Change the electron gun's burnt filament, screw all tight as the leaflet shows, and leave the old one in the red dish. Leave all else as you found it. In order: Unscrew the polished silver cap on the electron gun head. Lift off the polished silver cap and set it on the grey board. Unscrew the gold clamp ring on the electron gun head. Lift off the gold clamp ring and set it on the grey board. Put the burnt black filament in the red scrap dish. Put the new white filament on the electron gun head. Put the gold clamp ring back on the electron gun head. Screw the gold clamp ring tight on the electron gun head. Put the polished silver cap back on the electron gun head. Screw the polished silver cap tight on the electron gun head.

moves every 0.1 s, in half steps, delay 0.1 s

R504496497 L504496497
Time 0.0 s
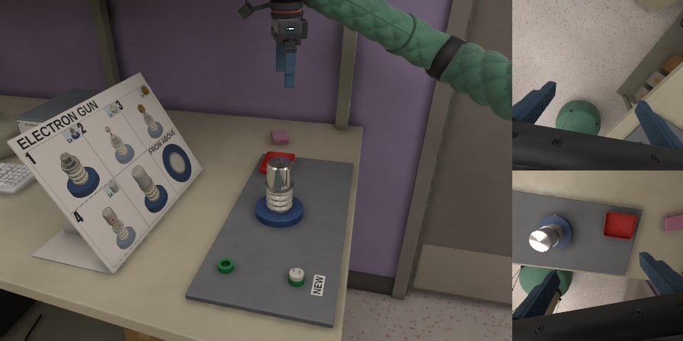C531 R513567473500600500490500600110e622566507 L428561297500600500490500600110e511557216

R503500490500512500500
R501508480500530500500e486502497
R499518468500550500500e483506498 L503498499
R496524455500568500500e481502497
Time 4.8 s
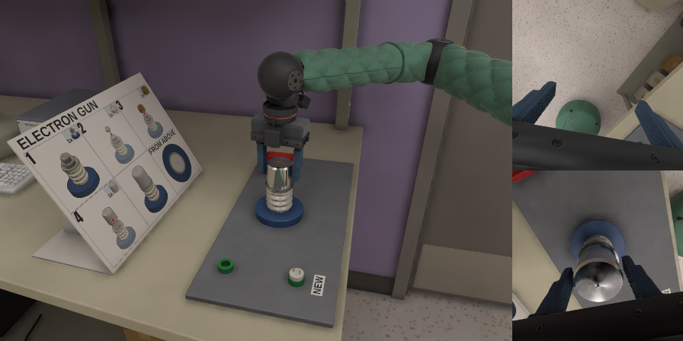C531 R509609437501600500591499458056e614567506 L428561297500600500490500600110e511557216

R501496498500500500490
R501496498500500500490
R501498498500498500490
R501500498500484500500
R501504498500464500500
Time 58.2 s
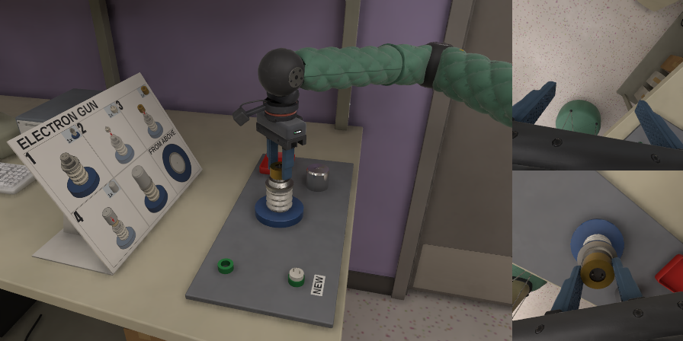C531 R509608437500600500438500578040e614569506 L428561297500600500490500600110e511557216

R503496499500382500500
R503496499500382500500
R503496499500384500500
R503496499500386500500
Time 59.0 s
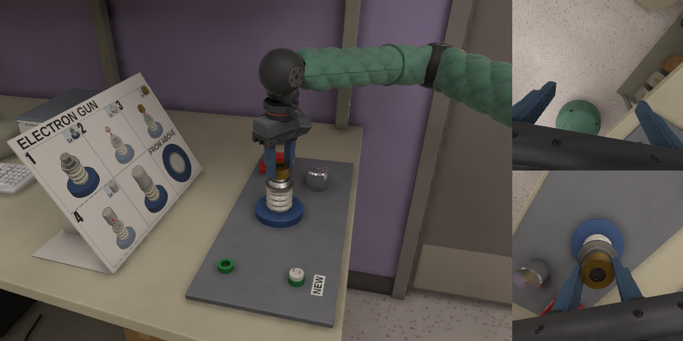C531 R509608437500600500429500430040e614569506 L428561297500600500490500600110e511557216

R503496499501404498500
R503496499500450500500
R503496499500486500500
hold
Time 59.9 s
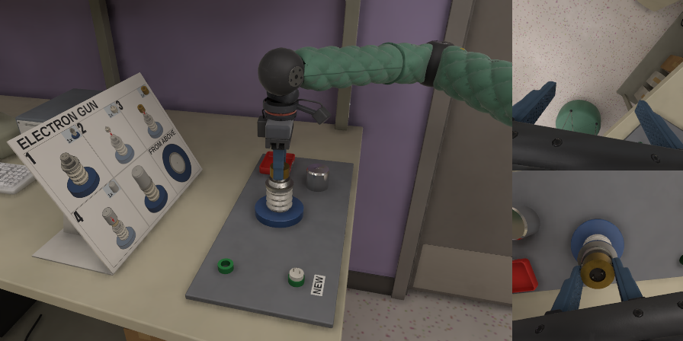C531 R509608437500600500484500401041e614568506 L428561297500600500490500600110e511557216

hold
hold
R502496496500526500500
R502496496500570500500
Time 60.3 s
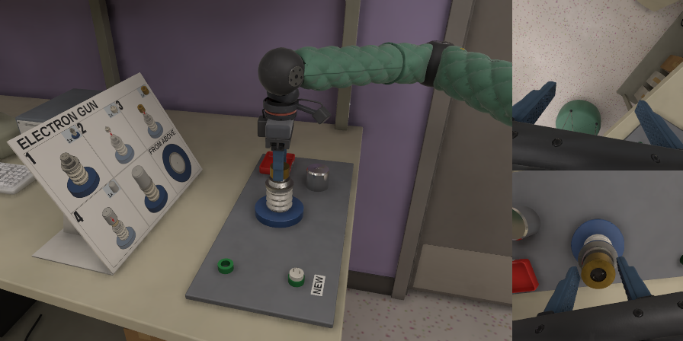C531 R509608437500600500483500402052e614568506 L428561297500600500490500600110e511557216

R503496499500604500500
R503498499500614500500
R503496499500618500500
R502496496501614498500
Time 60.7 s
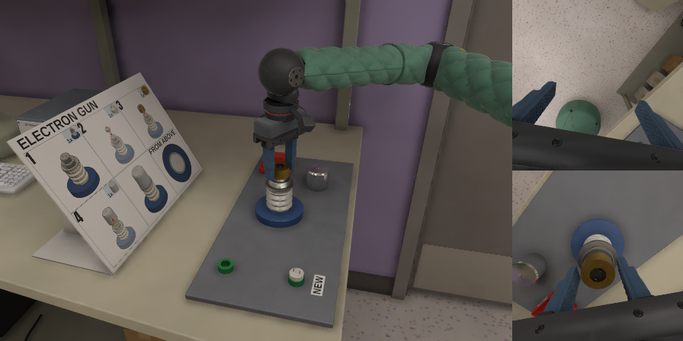C531 R509608437500600500421500438052e614569506 L428561297500600500490500600110e511557216

R502496496501614498500
R501496498500616500500
R503496499500614500500
R504498500500616500500
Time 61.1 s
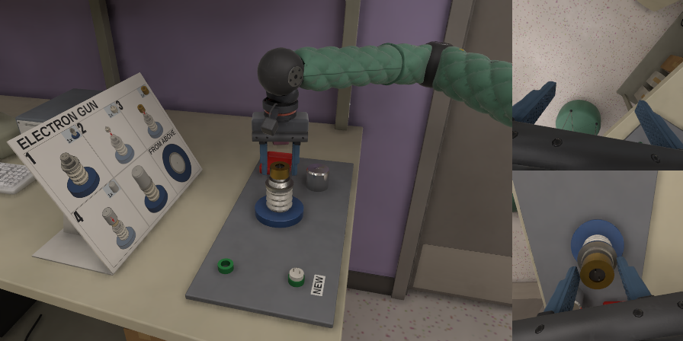C531 R509607437500600500400500506052e614569506 L428561297500600500490500600110e511557216

R503496499500616500500e490480502
R501496498500614500500
R502496496500620500500
R501496498500618500500
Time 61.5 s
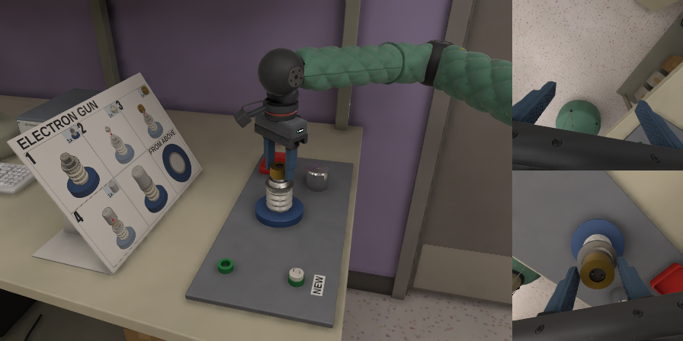C531 R509608437500600500446500584052e614568506 L428561297500600500490500600110e511557216

R503496499500616500500
R503496499500618500500
R504496497500618500500
R504496497500616500500
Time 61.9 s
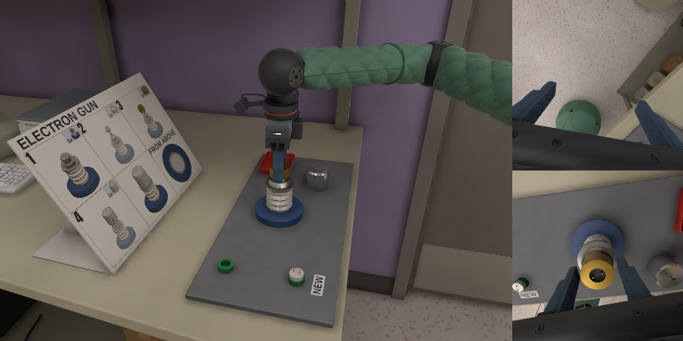C531 R509608437500600500527500596052e614568506 L428561297500600500490500600110e511557216

R503496499500614500500
R503496499500616500500
R501496498500616500500
R503498499500618500500
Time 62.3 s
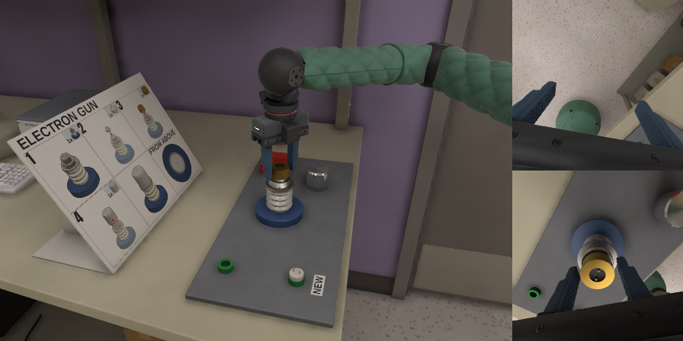C531 R509608437500600500589500545052e614569506 L428561297500600500490500600110e511557216

R503496499500616500500e492482503
R503496499500614500500
R502496496500594500500
R502496496500550500500
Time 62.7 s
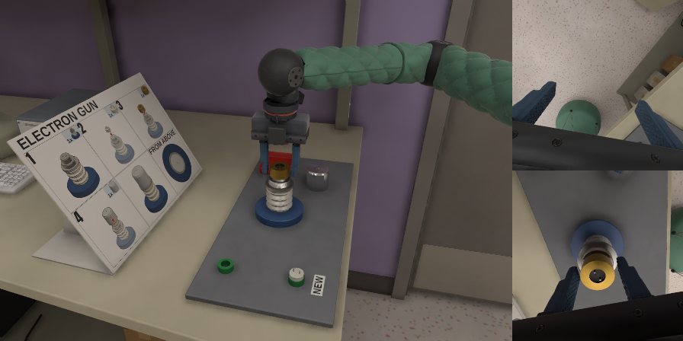C531 R509608437501600500597499475052e614568506 L428561297500600500490500600110e511557216

hold
R503496499
R503496499502498501460
R503496499502498501460
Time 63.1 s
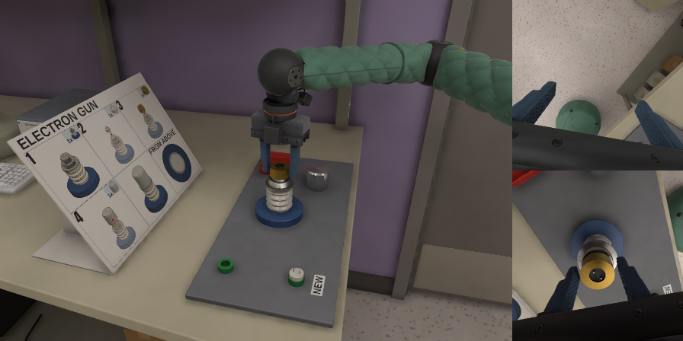C531 R509608437501600500589499454052e614568506 L428561297500600500490500600110e511557216

R501496498500500500460
R501496498500500500460
R502496496499500502490
R503496499500500500490
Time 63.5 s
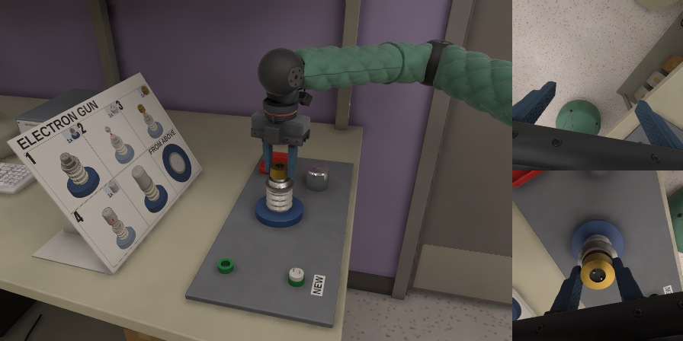C531 R509608437500600500589500455041e614568506 L428561297500600500490500600110e511557216

R503496499500476500490
R503496499500430500500
R502496496500396500500
R502496496500386500500
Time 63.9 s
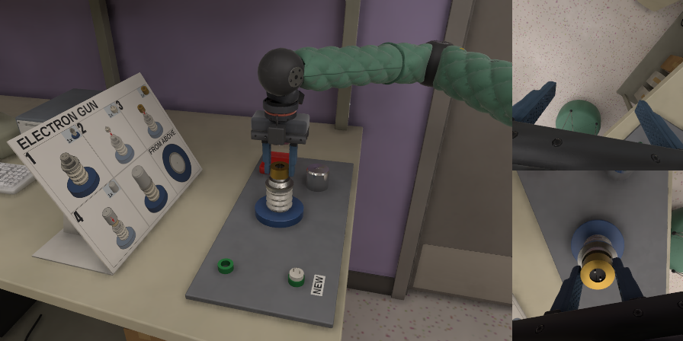C531 R509608437500600500599500485041e614568506 L428561297500600500490500600110e511557216

R504496497500384500500
R504496497500382500500
R504496497500384500500
R504496497500384500500
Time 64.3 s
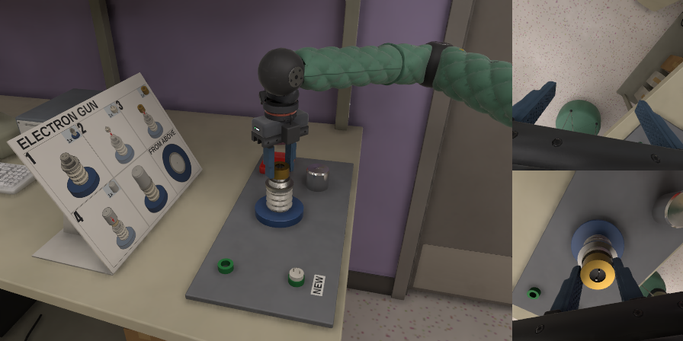C531 R509608437500600500584500555041e614569506 L428561297500600500490500600110e511557216

R504496497500384500500
R504496497500384500500e490480502
R504496497500384500500
R504496497500380500500
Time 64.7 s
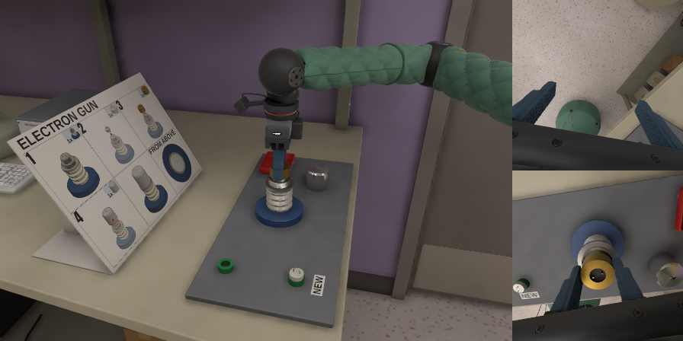C531 R509608437500600500507500600041e614568506 L428561297500600500490500600110e511557216

R503496499500382500500
R503496499500386500500
R503496499500384500500
R503496499500382500500
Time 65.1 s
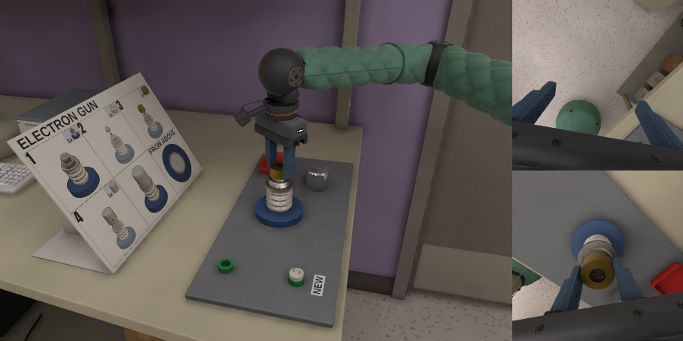C531 R509608437500600500430500572041e614568506 L428561297500600500490500600110e511557216

R503496499500382500500
R503496499500384500500
R503496499500386500500
R503496499500382500500
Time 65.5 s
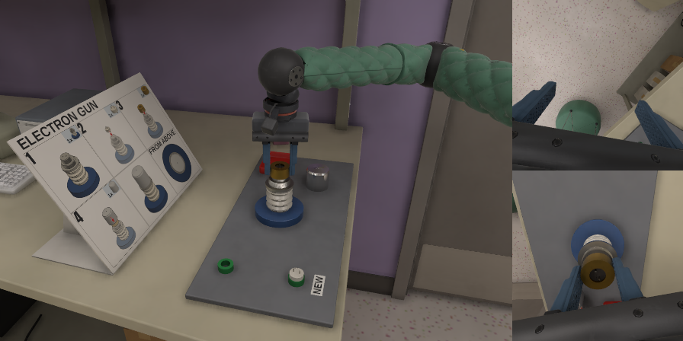C531 R509607437500600500400500507041e614569506 L428561297500600500490500600110e511557216

R503496499500384500500
R503496499500382500500e492482503
R503496499500384500500
R503496499500386500500
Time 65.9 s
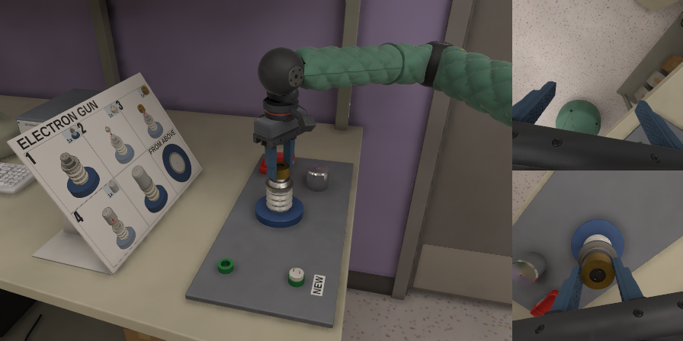C531 R509607437500600500437500422041e614569506 L428561297500600500490500600110e511557216

R503496499500408500500
R503496499500452500500
hold
hold
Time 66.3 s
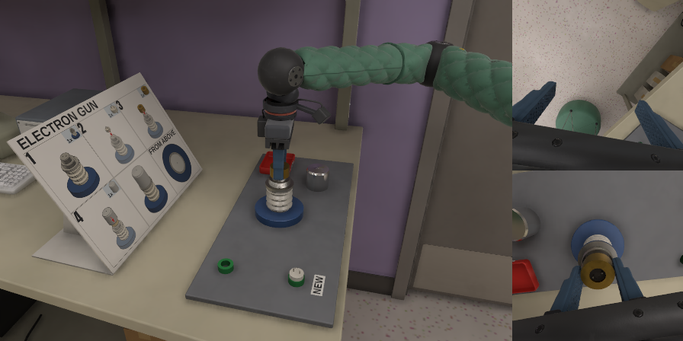C531 R509607437500600500484500401041e614568506 L428561297500600500490500600110e511557216

R501496498500500500514
R501496498500500500511
hold
hold
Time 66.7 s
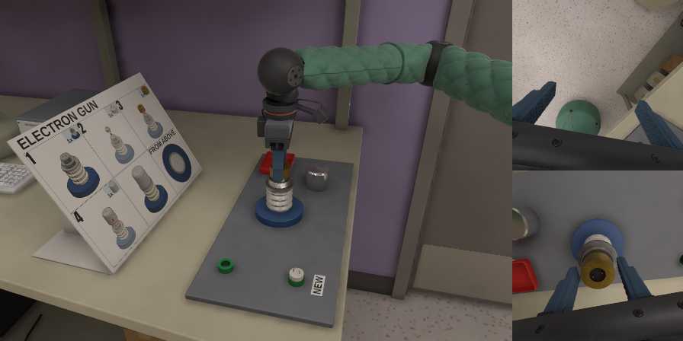C531 R509607437500600500484500401052e614568506 L428561297500600500490500600110e511557216

R504496497500508500500
R504496497502546501500
R503496499502588501500
R503496499500610500500
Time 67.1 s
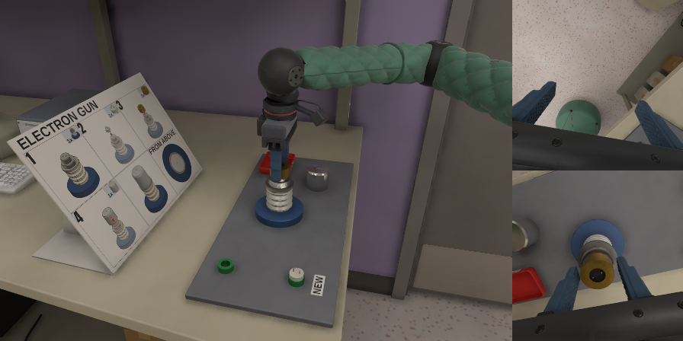C531 R509607437500600500463500407052e614568506 L428561297500600500490500600110e511557216

R503496499500618500500
R503496499500616500500
R501496498500614500500
R501498498500616500500e490482502
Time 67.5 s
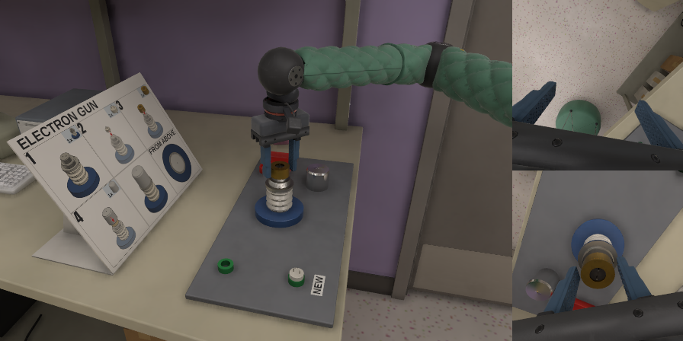C531 R509607437500600500406500465052e614569506 L428561297500600500490500600110e511557216

R504496497500616500500
R504496497500616500500
R503496499500618500500
R501496498500618500500
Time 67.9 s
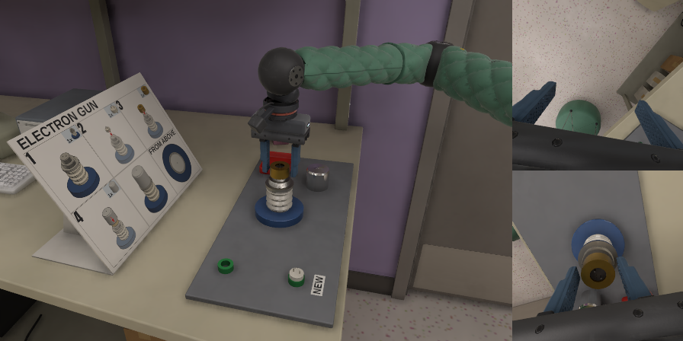C531 R509607437500600500411500546052e614568506 L428561297500600500490500600110e511557216

R501496498500616500500
R503496499500618500500
R503496499500618500500
R504496497500614500500
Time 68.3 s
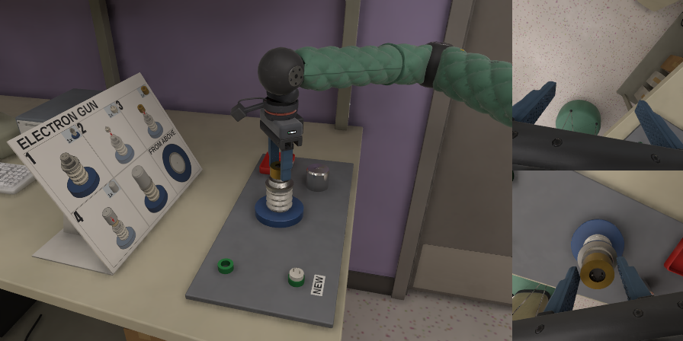C531 R509607437500600500475500597052e614569506 L428561297500600500490500600110e511557216

R504496497500614500500e490480502
R503496499500616500500
R501498498500620500500
R501496498500620500500
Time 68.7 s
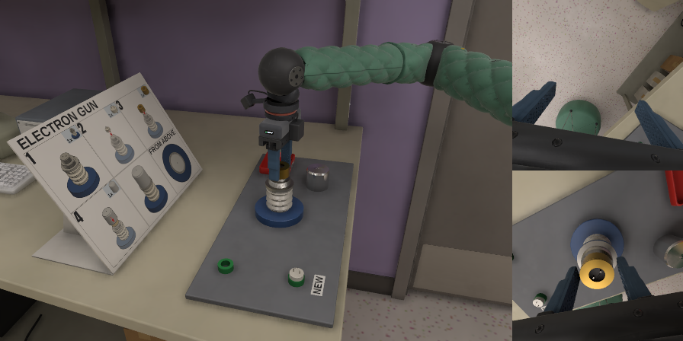C531 R509607437500600500554500584052e614568506 L428561297500600500490500600110e511557216

R503496499500616500500
R503496499500616500500
R503496499500618500500
R502496496500614500500
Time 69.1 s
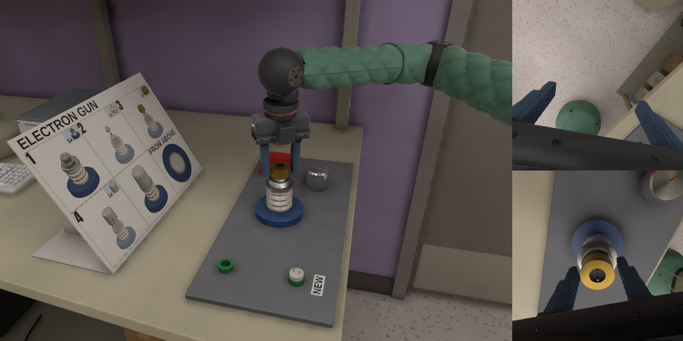C531 R509607437500600500599500515052e614568506 L428561297500600500490500600110e511557216

R504496497500606500500
R503496499500570500500
R503496499500528500500
hold
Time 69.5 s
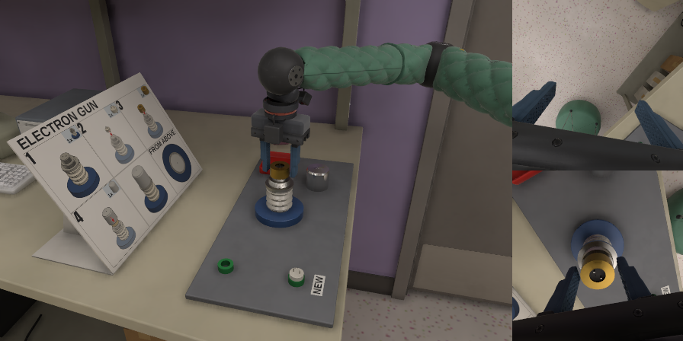C531 R509607437500600500589500455052e614569506 L428561297500600500490500600110e511557216

R501496498502500501460
R501496498502500501460
R504496497500500500460
hold
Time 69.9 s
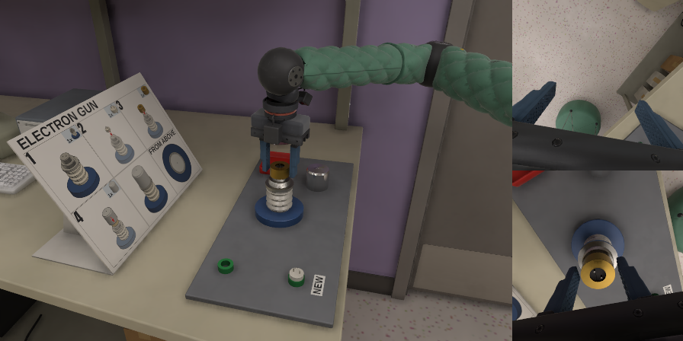C531 R509607437500600500589500455042e614568506 L428561297500600500490500600110e511557216

R503496499500500500490
R503496499500500500490
R503496499500492500490
R503496499500454500500
R503496499500412500500
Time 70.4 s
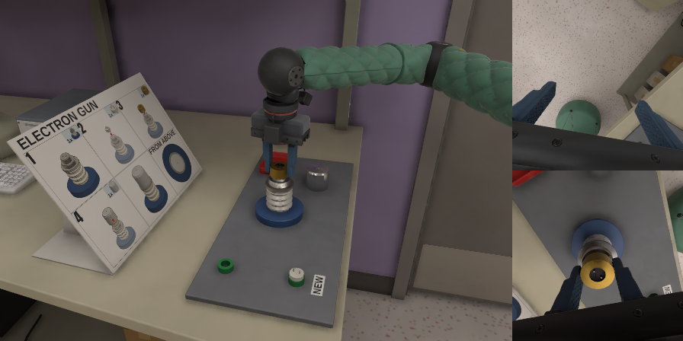C531 R509607437500600500590500456041e614569506 L428561297500600500490500600110e511557216

R503496499500390500500
R503496499500384500500e490482502
R503496499500384500500
R503496499500382500500
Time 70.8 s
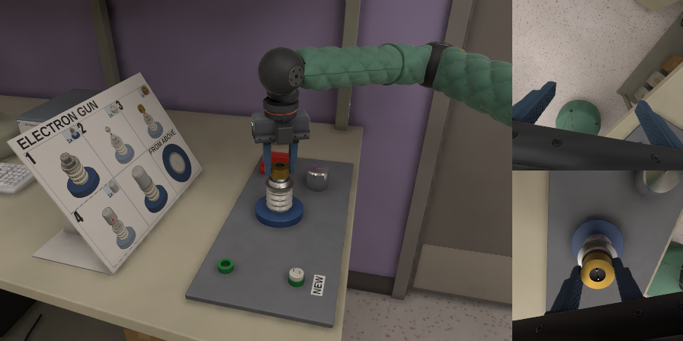C531 R509607437500600500599500516041e614568506 L428561297500600500490500600110e511557216

R503496499500382500500
R503496499500386500500
R503496499500386500500
R503496499500384500500
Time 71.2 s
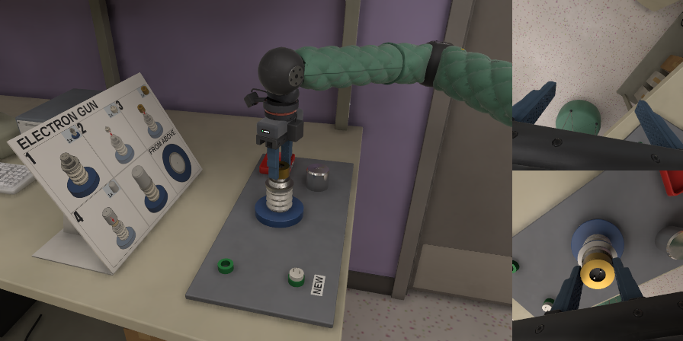C531 R509607437500600500555500584041e614568506 L428561297500600500490500600110e511557216

R503496499500382500500
R503496499500384500500
R503496499500382500500
R503496499500384500500e490480502
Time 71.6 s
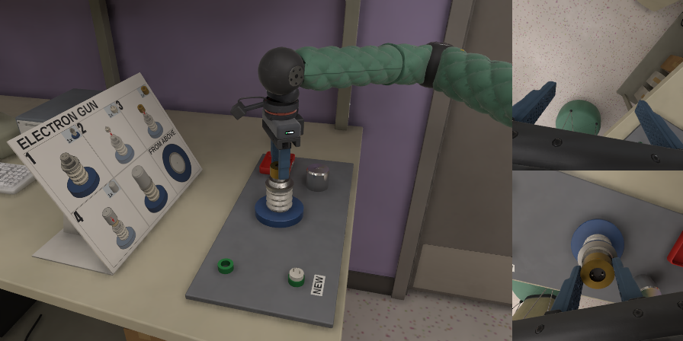C531 R509607437500600500465500594041e614569506 L428561297500600500490500600110e511557216

R503496499500382500500
R503496499500382500500
R503496499500382500500
R503496499500386500500
